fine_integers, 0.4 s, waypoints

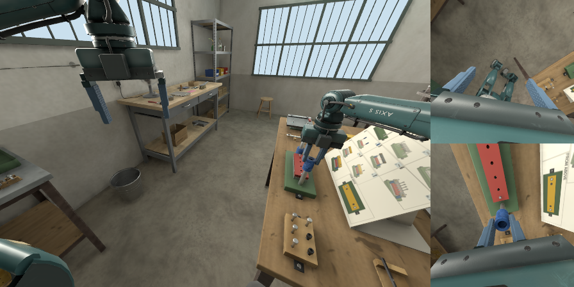R 595 -219 151, 0 1 -100, -18 -98 -1, 30. L 369 257 361, 1 0 -100, 46 -89 0, 110. Base. Camera 117 21 473, 83 20 -53, 23 -97 0
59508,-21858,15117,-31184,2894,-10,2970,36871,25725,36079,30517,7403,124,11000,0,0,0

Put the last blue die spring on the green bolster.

59495,-21848,10385,-31186,2891,-3,0,36862,25730,36080,30517,7403,125,11000,6,16,0
